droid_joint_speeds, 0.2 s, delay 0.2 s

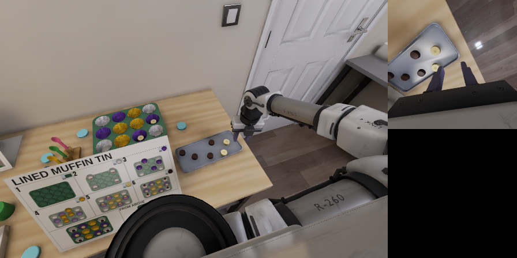R joints 95 109 -111 111 -79 64 -155, 570 -325 93, -1 0 -100, -26 -96 0, 41. Torso joints 684. Base. Head -16 52. Camera 242 -21 668, 59 -17 -79, -28 -96 0

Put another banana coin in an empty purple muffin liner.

[0.01, 0.01, 0.00, 0.01, 0.00, 0.00, 0.01, 0.63, 0.000, -0.010, 0.118, 0.00, 0.00, 0.00]
